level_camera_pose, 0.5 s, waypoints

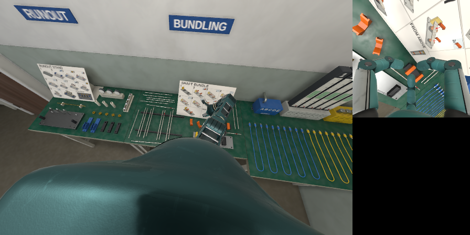R 272 783 450, 17 94 28, 94 -24 23, 31, tips 0 -27 138, 19 11 137, -19 11 137. Base. Camera 1700, 0 88 47, 100 0 0
R568696363517594528594476523031t500500500i500500500m500500500 B500500500

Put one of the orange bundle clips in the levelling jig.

R541706358499596527596508474027t500505499i500499500m500499500
